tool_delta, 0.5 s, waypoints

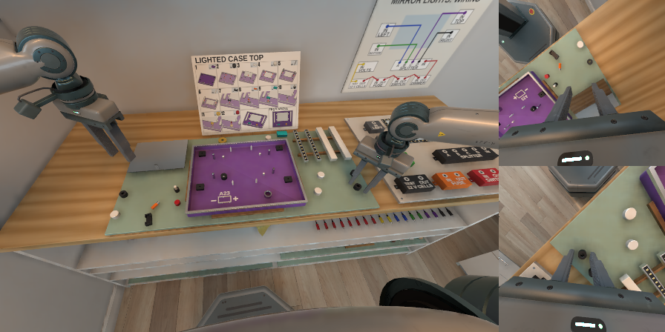R 366 544 365, 0 100 0, -72 0 69, 40. L -358 402 374, 0 100 0, -94 0 33, 50. Base. Camera 574, 0 77 63, 100 0 0

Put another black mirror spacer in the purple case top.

R500500507500499500500 L501500500 B500500500
